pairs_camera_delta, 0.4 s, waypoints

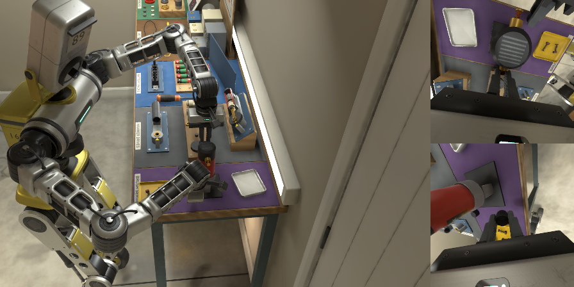R -73 156 1400, -10 34 93, 7 94 -34, 25. L -34 -10 1436, -4 76 65, -99 5 -13, 10. Base. Camera 1144, 4 -73 -68

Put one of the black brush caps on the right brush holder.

R: position x=+20 y=-22 z=-19 rotation rx=+21.6 ry=-1.0 rz=+4.2 grip=-24 | L: position x=+0 y=-1 z=+0 rotation rx=+0.0 ry=+0.1 rz=-0.1 grip=+12 | base forward=+0 left=+0 turn_left=+0.0
